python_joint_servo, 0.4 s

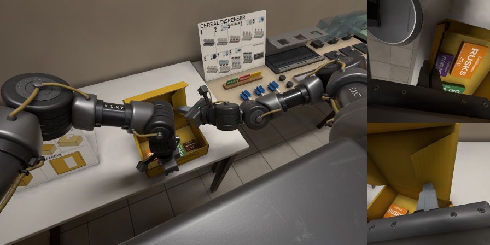R joints 65 55 -112 126 21 -43 -113, 525 -194 148, 77 43 -48, 49 -87 0, 0. L joints 84 -16 -117 92 -65 -7 107, 370 -75 36, 0 0 -100, 100 0 0, 3. Torso joints 771. Base. Camera 117 -29 676, 53 -23 -81, -40 -92 0
right.servo_j([1.138, 0.965, -1.948, 2.192, 0.361, -0.748, -1.967])
right.gripper.move(0.000)
left.servo_j([1.458, -0.276, -2.037, 1.599, -1.135, -0.123, 1.875])
left.gripper.move(0.003)
torso.move(0.771)
base.move(0.000, 0.000, 0.000)

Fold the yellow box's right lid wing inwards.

right.servo_j([1.125, 0.942, -1.935, 2.175, 0.386, -0.777, -1.973])
left.servo_j([1.459, -0.277, -2.040, 1.599, -1.134, -0.120, 1.863])
left.gripper.move(0.000)
